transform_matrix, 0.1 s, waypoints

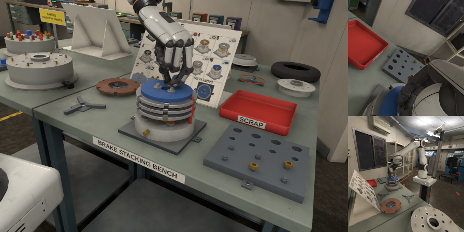R 559 -194 1036, 0 0 -100, -24 -97 0, 5, tips 21 54 175, 34 79 177, 8 83 177, -14 57 90, -30 56 81. Base. Camera -93 -377 1264, 86 22 -46, 28 -96 7
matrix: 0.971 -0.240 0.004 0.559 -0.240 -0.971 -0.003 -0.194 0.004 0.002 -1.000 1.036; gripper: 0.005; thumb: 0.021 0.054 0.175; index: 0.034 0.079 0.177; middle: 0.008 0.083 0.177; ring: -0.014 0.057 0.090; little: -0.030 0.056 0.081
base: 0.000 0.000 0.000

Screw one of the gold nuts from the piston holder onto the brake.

matrix: 0.615 -0.789 -0.009 0.560 -0.789 -0.615 0.004 -0.196 -0.009 0.005 -1.000 1.033; gripper: 0.000; thumb: 0.024 0.075 0.168; index: 0.031 0.069 0.173; middle: 0.008 0.072 0.173; ring: -0.014 0.057 0.085; little: -0.029 0.057 0.077
